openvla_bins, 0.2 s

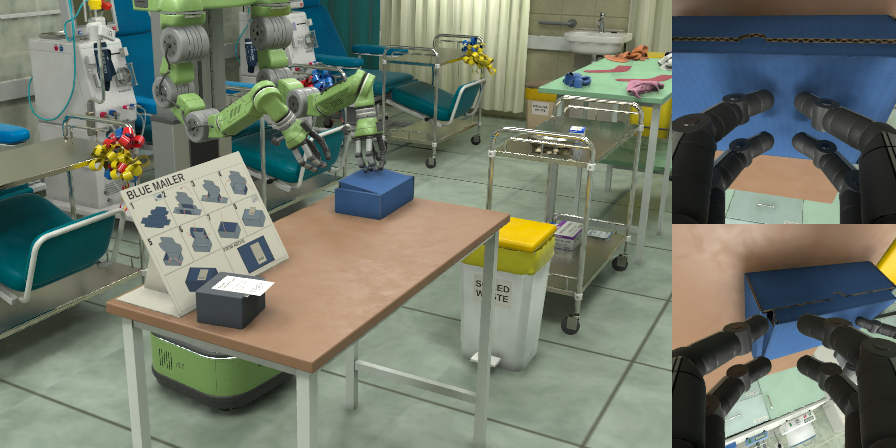R -46 -182 2538, 60 70 38, 27 -63 73, 20, tips 18 -19 147, 18 18 146, -18 18 147, -18 -19 147. L 113 -175 2638, 14 99 8, 53 -14 84, 14, tips 18 15 146, 18 -15 147, -18 -15 146, -18 15 147. Base. Camera 794, 0 -95 -32

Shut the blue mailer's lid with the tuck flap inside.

128 128 128 128 128 128 41 128 128 128 128 128 128 128 128 128 128 128 128 126 138 132 128 128 128 29 128 128 128 128 128 128 128 128 128 128 128 128 128 128 128
